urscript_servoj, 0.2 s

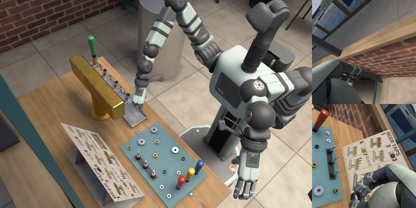R joints 159 30 4 123 1 -11 -54, 463 -211 250, -1 -1 -100, 77 63 -1, 11, tips 13 26 104, 20 49 105, 5 50 105, -8 35 50. L joints 166 4 15 71 72 -48 -12, 498 303 542, 1 0 -100, -66 -75 0, 81, tips 13 10 103, 18 -89 104, 3 -89 105, -11 -90 102. Torso joints 690. Base. Camera 866 338 1237, -39 -43 -81, -80 60 7
servoj([2.7801, 0.5275, 0.0631, 2.1431, 0.0234, -0.1975, -0.9479]) # right
rq_move(219) # right
set_thumb([0.013, 0.026, 0.104]) # right
set_index([0.020, 0.049, 0.105]) # right
set_middle([0.005, 0.050, 0.105]) # right
set_ring([-0.008, 0.035, 0.050]) # right
servoj([2.8980, 0.0648, 0.2655, 1.2478, 1.2495, -0.8450, -0.2117]) # left
rq_move(0) # left
set_thumb([0.013, 0.010, 0.103]) # left
set_index([0.018, -0.089, 0.104]) # left
set_middle([0.003, -0.089, 0.105]) # left
set_ring([-0.011, -0.090, 0.102]) # left
set_torso([0.690])
set_base([0.000, 0.000, 0.0000])

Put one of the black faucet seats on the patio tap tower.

servoj([2.8643, 0.5891, -0.0161, 2.0592, 0.0424, -0.3618, -1.0390]) # right
rq_move(255) # right
set_thumb([0.013, 0.031, 0.103]) # right
set_index([0.020, 0.047, 0.105]) # right
set_middle([0.005, 0.048, 0.104]) # right
servoj([2.8971, 0.0660, 0.2671, 1.2500, 1.2487, -0.8422, -0.2094]) # left
set_base([0.000, 0.000, 0.0002])
